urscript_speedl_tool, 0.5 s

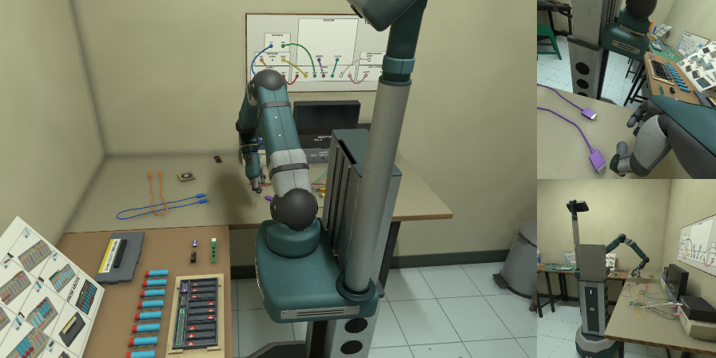R -7 745 1187, 34 94 5, -20 13 -97, 17, tips 17 24 106, 17 69 107, 6 43 75. Base. Camera 1633, 1 51 86, 100 -2 0

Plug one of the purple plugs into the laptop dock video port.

speedl(in_tool([0.016, -0.006, 0.019, -0.21, 0.10, -0.03]), a=5)
rq_move(209)
set_thumb([0.000, 0.000, 0.000])
set_index([0.000, 0.000, 0.000])
set_middle([0.000, 0.000, 0.000])
set_base([0.000, 0.000, 0.000])
